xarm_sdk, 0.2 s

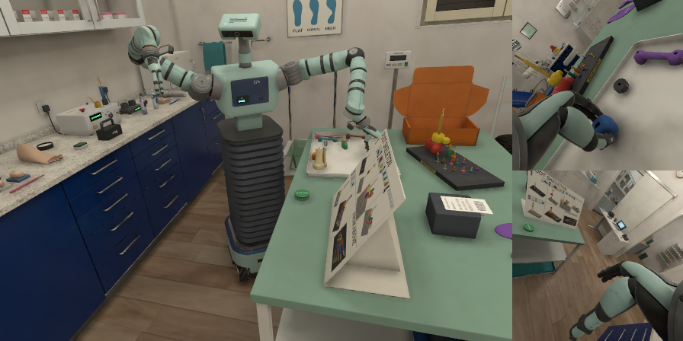R 392 -401 396, 0 0 -100, 100 0 0, 81, tips 13 -10 103, 18 89 104, 3 90 105. L 490 450 38, 1 0 -100, -63 -78 0, 28, tips 12 -18 104, 17 -58 105, 3 -59 105. Base. Camera 1611 -334 600, -88 19 -44, 25 97 -8
right.set_servo_cartesian([392.0, -401.0, 396.1, -180.0, -0.2, 90.0])
right.set_gripper_position(850)
right.move_thumb(12.6, -10.4, 103.3)
right.move_index(17.8, 89.0, 104.3)
right.move_middle(3.4, 89.6, 105.3)
left.set_servo_cartesian([489.5, 449.6, 37.8, -179.7, -0.3, -39.1])
left.set_gripper_position(297)
left.move_thumb(12.5, -17.6, 104.2)
left.move_index(17.3, -58.0, 105.0)
left.move_middle(3.1, -58.8, 104.8)
base.move(0.0, 0.0, 0.0)

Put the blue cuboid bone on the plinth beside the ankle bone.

right.set_servo_cartesian([391.8, -401.2, 396.1, -180.0, -0.3, 90.0])
right.move_thumb(12.6, -10.3, 103.3)
left.set_servo_cartesian([489.5, 449.7, 56.1, -179.7, -0.3, -39.2])
left.set_gripper_position(142)
left.move_thumb(13.7, -34.0, 100.5)
left.move_index(16.9, -47.5, 102.2)
left.move_middle(3.4, -54.0, 103.3)
